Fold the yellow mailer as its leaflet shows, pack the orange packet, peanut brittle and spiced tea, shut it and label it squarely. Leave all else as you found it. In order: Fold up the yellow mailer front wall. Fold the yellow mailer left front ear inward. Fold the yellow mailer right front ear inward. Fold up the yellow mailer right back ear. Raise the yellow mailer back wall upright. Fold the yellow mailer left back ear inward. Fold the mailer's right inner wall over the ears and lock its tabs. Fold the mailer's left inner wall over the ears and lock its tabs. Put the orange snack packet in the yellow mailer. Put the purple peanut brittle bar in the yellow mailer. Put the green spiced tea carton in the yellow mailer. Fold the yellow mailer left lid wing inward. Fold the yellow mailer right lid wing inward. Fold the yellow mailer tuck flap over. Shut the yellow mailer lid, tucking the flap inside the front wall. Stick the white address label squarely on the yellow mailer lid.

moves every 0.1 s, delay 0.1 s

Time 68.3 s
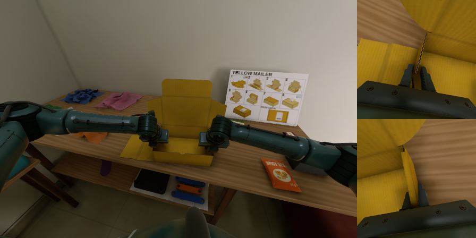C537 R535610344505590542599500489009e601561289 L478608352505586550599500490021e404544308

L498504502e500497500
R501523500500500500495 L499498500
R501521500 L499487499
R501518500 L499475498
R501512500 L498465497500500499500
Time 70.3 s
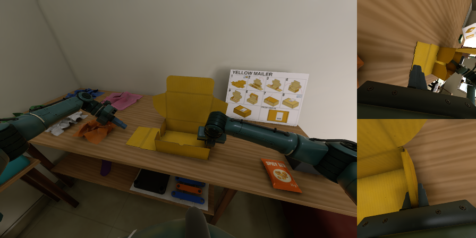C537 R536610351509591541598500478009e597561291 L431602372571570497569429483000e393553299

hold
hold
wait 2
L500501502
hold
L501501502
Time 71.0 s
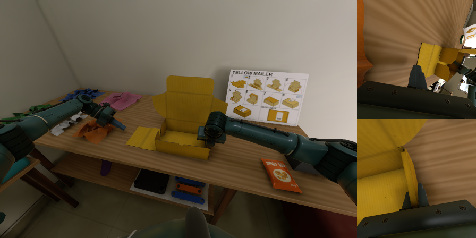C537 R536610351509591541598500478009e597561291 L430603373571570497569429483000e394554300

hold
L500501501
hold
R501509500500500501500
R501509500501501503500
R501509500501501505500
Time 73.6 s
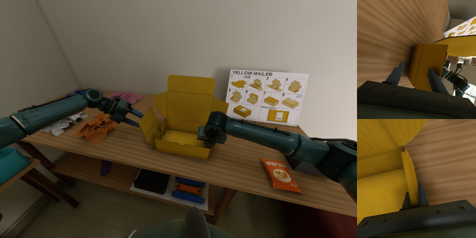C537 R536610351509591541597501478009e597560291 L460586365577562513563424486065e384550290

L523500496501498497500
L527502496502498498516
L531506496503497499500
L530506496503497500500
L524505497502497501500
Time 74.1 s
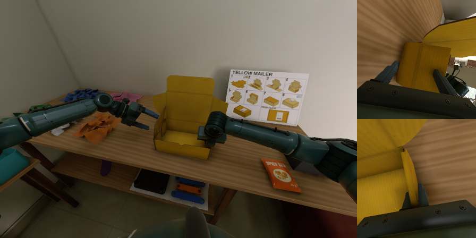C537 R536610351509591541597500478009e597560291 L473587362579559518562423486089e385549291

L519504499503498505484
R501509500500500500500 L517506500504498508500
L515510501505498514485
L511518502506498522500e515479517
L507521504507499526493
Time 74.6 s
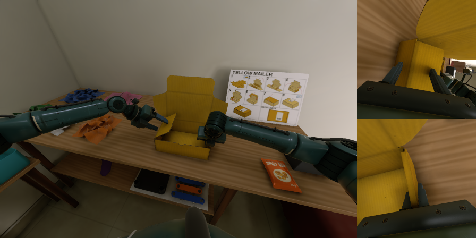C537 R536610351510591541597500477009e597560291 L483590361567569526574435483069e389546296

L502521505507499525500
L497520505506499523487
L496517505504499520500
R501508500500500500513 L495515504504500520483
R500506499 L494515503504500521500
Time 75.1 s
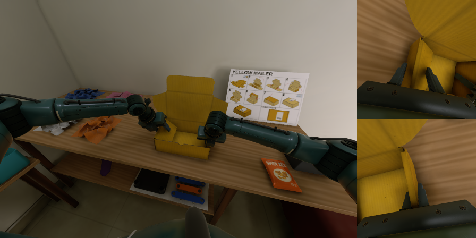C537 R536610351510591541597500477009e597560291 L483599363533587536594473479045e399538305

R500503499 L494516503504500521494e525490514
R500500499 L495516502504500520500
R500496498 L494512501503500515490
R500493498 L493506501501500508500
R500493499 L491504502500499502490
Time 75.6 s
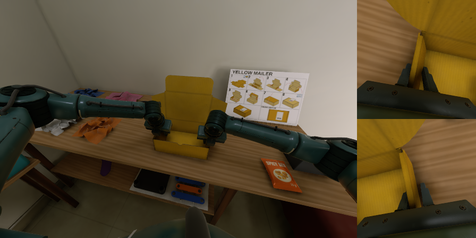C537 R536609350509591541597500477022e597560291 L481605364505590543597505478029e411535311

R500497500 L492504502499499498490
L494504501499499498490
L496504501499499498490
L497504500499500498491
L498504500499500500492
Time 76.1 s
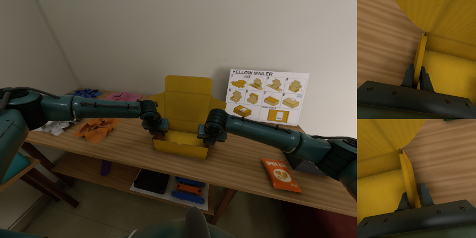C537 R535607350510591541597500477022e597559291 L479605364511590542598498478015e408535310

hold
hold
hold
L499503500499500500497
hold
R501501501
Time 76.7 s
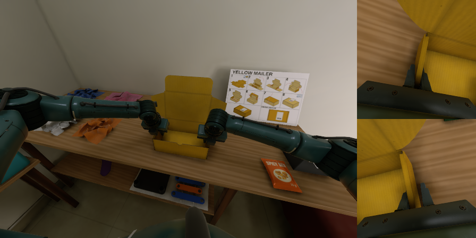C537 R536607350509591541597500477022e597559291 L479605364511590542598498478010e407536309

hold
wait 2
L500511500500500501500
L500518500500500502500
L500524499
L499527499
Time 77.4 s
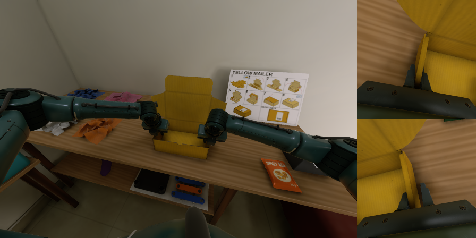C537 R536607351510591541597500477022e597559291 L479607365509590543598500478010e408537311

L499522499
hold
hold
R499499502500500500504 L499509499498500500517
R499495503 L500499500
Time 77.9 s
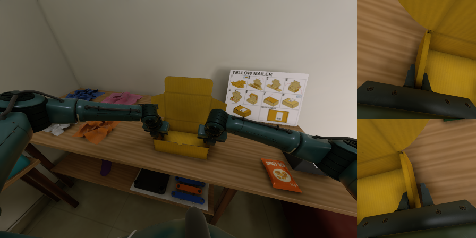C537 R536607351509591541597500477022e597559291 L479608365509590543598500478009e409538311

R499485503 L500485500e499491499
R499473502 L501468501e497482497
R500462500 L500457500501501499500
R503458496499499500540 L498454498501504500524
R515465484496498501540e516480493 L492455494502510500500
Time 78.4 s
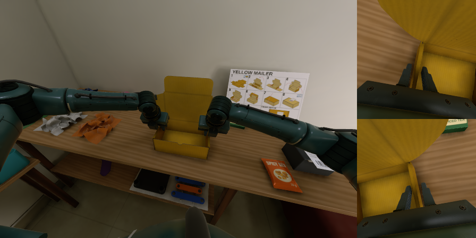C537 R536594351509591541597500478030e597554292 L479594364510590542597500477031e407531309

R528478472493498501540 L487460490503516499500
R537489463492498501540 L480467486504523499500
R541496459491497501540 L475474482504528499500
R542500457491497501540 L471482480505530499500
R542502457491497501539 L470489479505530500500e463510462
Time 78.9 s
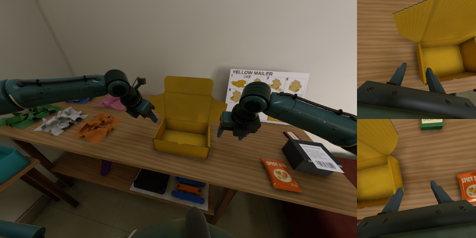C537 R553585334506595530598500482075e612548282 L469576357527587541581502442050e391527297

R540503459491497501500 L469496478505530500500e467512461
R538503462492498501500 L468499477505530499500e472513461
R535503464493498501500 L467501477505529499500
R533503466494498501500 L467501477505529500500
R530504469494498501500 L467501477505529500500
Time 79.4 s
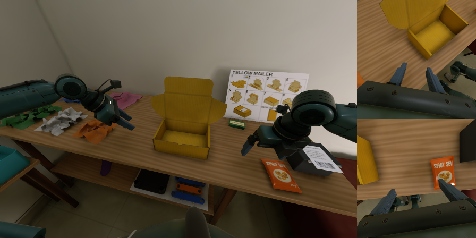C537 R573586313502599517599500487110e628547258 L451574345548583529540508409050e374534276

R526504473495498500500 L468501477505530499500
R516502484497499500500 L468501477505530499500
L470500478505527500500
L481500487503517500500
L493500496501507500500
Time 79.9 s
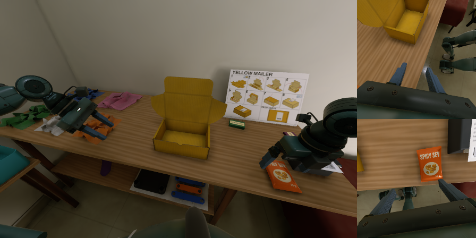C537 R582587304501599511599500489110e633545243 L434574333559580508489518402050e368539261

hold
hold
R500500500
hold
hold
L500500499
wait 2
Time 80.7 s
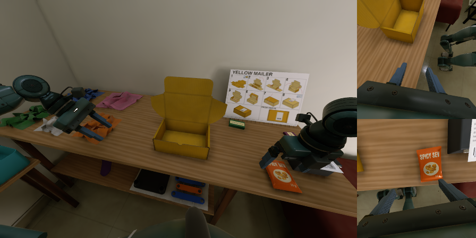C537 R582587304501599511599500489110e633545243 L434574333559581507488518402050e368539261

hold
B504499497
B516496488
B531492477
B541490470
B540490470
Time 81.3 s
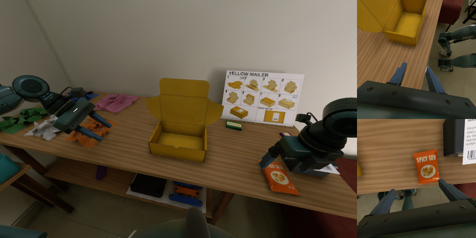C537 R582587304501599512599500489110e633545243 L434574333559580508488518402050e369539261

B529493477
B513497490
hold
hold
hold
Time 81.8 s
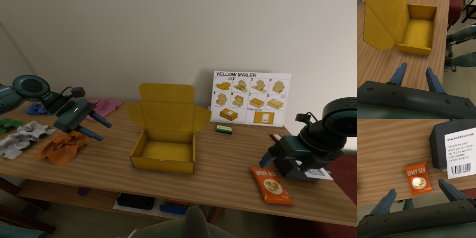C537 R582587304501599511599500489110e633545243 L434574333559581507488518402050e368539261

hold
hold
hold
R502521499500499500500
R504542498499498500500
R504548497499498500500
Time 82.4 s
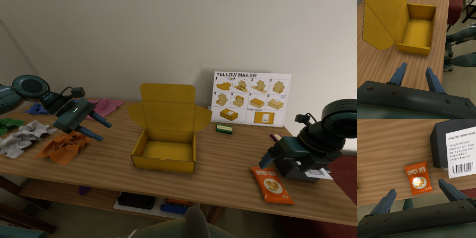C537 R583593304501599511599500490110e633547241 L434574333559580507488518402050e368539261

R503544499500498500500
R501536499
R500527499
R499514500
R500505500
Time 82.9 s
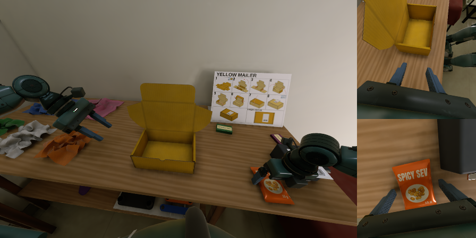C537 R584612303501599510600500492110e633550240 L434574333559581507488518402050e368539261

hold
R500500500500500500460
R500500500500500500460
R500500500500500500460
R500500500500500500460
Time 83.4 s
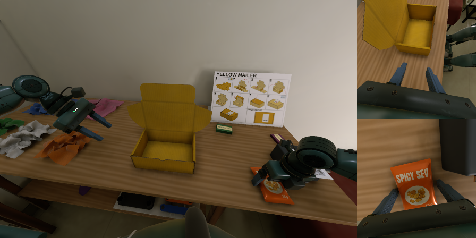C537 R584614303501599510600500492097e633551240 L434574333559581507488518402050e368539261

R500500500500500500460
R500499500500500500490
R500499500500500500490
R500500500500500500490
R500500500500500500490
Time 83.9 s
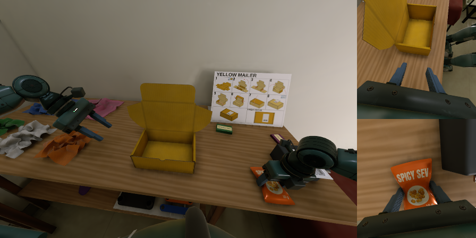C537 R584613303501599510600500492060e633551240 L434574333559581507488518402050e368539261

R500500500500500500490
R500500500500500500490
hold
hold
hold
